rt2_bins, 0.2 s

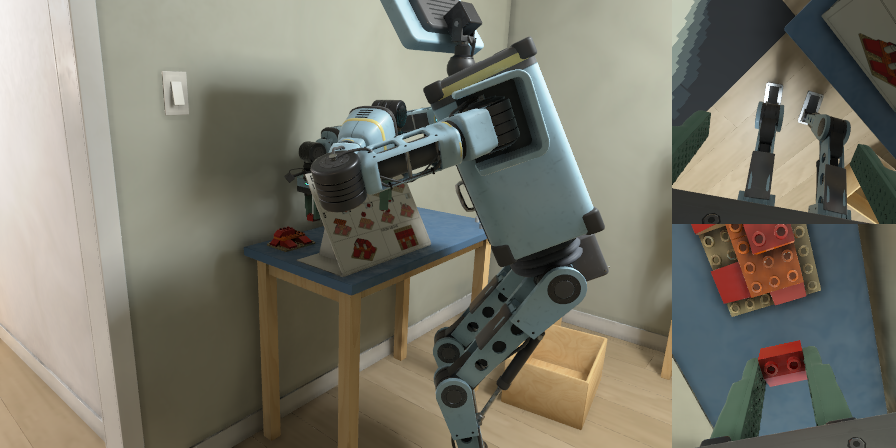R 550 -267 86, 0 0 -100, 79 -62 0, 30. L 279 107 228, 0 0 -100, 0 -100 0, 110. Base. Camera 193 1333 492, 16 -95 -26, -99 -17 1

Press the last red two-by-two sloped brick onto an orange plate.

0 154 150 126 128 129 136 254 128 128 128 128 128 128 0 128 128 128
